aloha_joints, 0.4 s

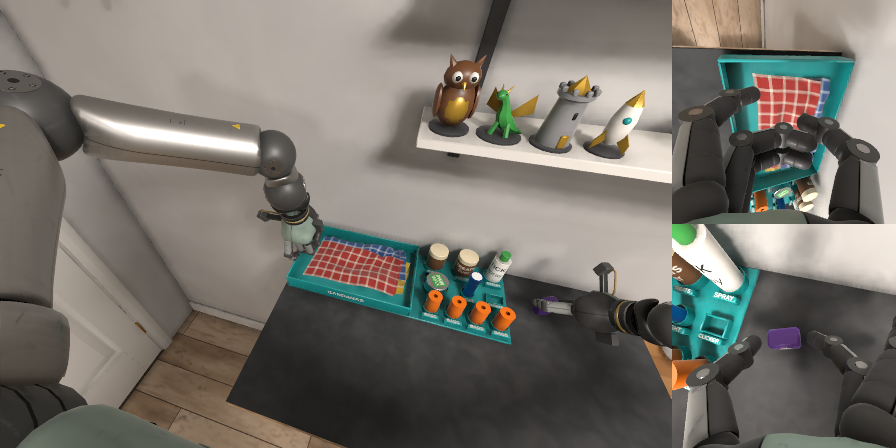R joints 91 68 -118 99 -22 -3 -173, 631 -344 53, 57 31 -76, 37 -92 -11, 48, tips 0 -34 145, 23 102 129, 0 32 147, -23 102 129. L joints 110 44 -122 109 -61 -9 -28, 578 241 116, 31 0 -95, 95 -1 31, 0, tips 0 22 137, 23 -32 146, 0 20 110, -23 20 110. Torso joints 791. Base. Camera 134 25 652, 69 22 -69, 31 -95 0
[1.917, 0.774, -2.121, 1.909, -1.057, -0.150, -0.487, 0.00, 0.000, 0.022, 0.137, 0.023, -0.032, 0.146, 0.000, 0.020, 0.110, -0.023, 0.020, 0.110, 1.582, 1.189, -2.065, 1.719, -0.384, -0.055, -3.014, 0.38, 0.000, -0.034, 0.145, 0.023, 0.102, 0.129, 0.000, 0.032, 0.147, -0.023, 0.102, 0.129, 0.791, 0.000, 0.000, 0.000]

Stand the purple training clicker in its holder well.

[1.916, 0.774, -2.121, 1.909, -1.056, -0.150, -0.487, 0.00, 0.000, 0.023, 0.137, 0.023, -0.033, 0.146, 0.000, 0.020, 0.110, -0.023, 0.020, 0.111, 1.581, 1.186, -2.064, 1.717, -0.384, -0.055, -3.013, 0.36, 0.000, -0.031, 0.145, 0.023, 0.103, 0.129, 0.000, 0.029, 0.147, -0.023, 0.102, 0.129, 0.791, 0.000, 0.000, 0.000]
